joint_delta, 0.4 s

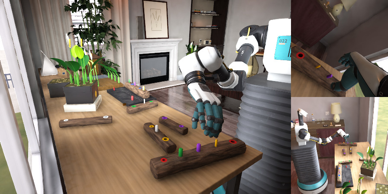R joints 56 -9 70 30 -84 -62, 688 -37 118, 33 9 -94, 33 92 21, 72, tips 15 3 124, 21 90 126, 4 90 125, -12 90 122, -27 93 108. Torso joints 283. Base. Camera 1129 211 383, -62 -72 -32, -76 65 -2

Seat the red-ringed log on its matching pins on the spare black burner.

R495502486503515489501t500500500i500500499m500500500r500500500l500500500 B500500500
